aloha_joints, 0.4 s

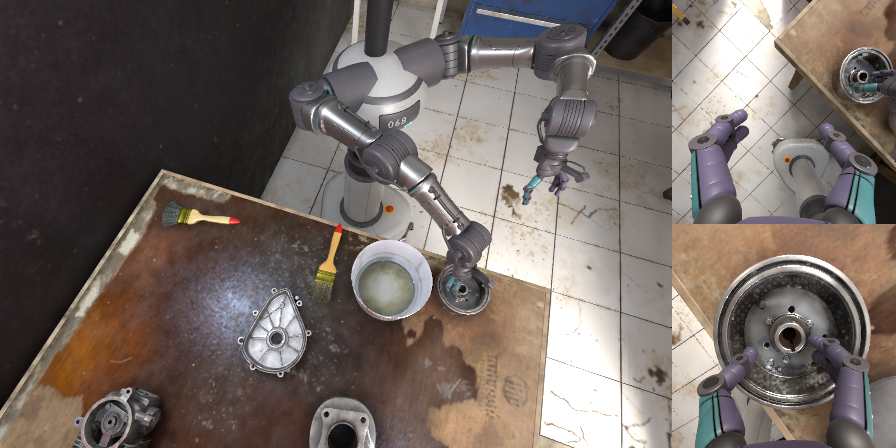R joints 107 -17 4 37 1 -52 90, 500 -34 38, 28 8 -96, 30 -95 0, 43, tips 0 -27 96, 8 25 97, -8 28 97. L joints 119 36 79 86 97 82 -46, 431 149 193, 38 -4 -93, -8 -100 0, 59, tips 0 35 96, 8 -35 97, -8 -34 97. Torso joints 175. Camera 556 -371 796, -38 17 -91, 44 90 -1
[2.077, 0.627, 1.372, 1.498, 1.701, 1.424, -0.796, 0.70, 0.000, 0.035, 0.096, 0.008, -0.035, 0.097, -0.008, -0.034, 0.097, 1.863, -0.297, 0.074, 0.643, 0.012, -0.911, 1.569, 0.51, 0.000, -0.027, 0.096, 0.008, 0.025, 0.097, -0.008, 0.028, 0.097, 0.175]

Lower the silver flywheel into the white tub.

[2.076, 0.627, 1.372, 1.498, 1.701, 1.424, -0.796, 0.71, 0.000, 0.036, 0.096, 0.008, -0.035, 0.096, -0.008, -0.035, 0.097, 1.847, -0.296, 0.071, 0.614, 0.011, -0.924, 1.567, 0.48, 0.000, -0.027, 0.096, 0.008, 0.025, 0.097, -0.008, 0.025, 0.097, 0.175]
